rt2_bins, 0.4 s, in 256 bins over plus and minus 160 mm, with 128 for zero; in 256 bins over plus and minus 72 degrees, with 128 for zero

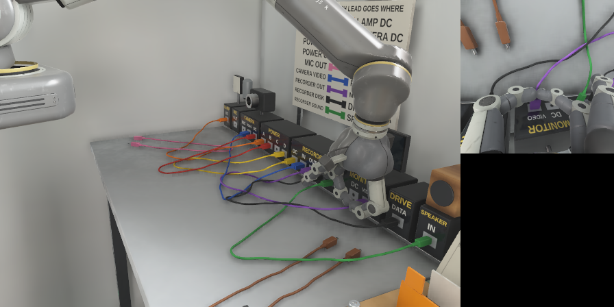R 545 -439 895, 15 20 -97, 22 95 23, 0, tips 0 -13 159, 30 108 170, 0 8 161, -30 107 170. Base. Camera -112 -824 1267, 62 71 -34, 75 -66 0

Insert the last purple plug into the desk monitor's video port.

0 128 128 128 128 128 128 255 128 128 128 128 132 125 128 127 128 128 134 124 128 128 128
